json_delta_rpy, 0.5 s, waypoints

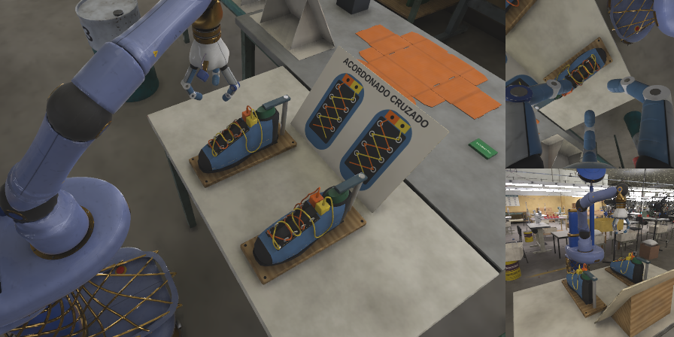R 534 10 303, -1 -1 -100, -44 90 -1, 59, tips 0 -37 139, 32 18 139, -33 19 139. Base. Camera 282 -612 856, 31 53 -79, 86 -51 0

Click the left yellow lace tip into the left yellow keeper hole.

{"done": true}
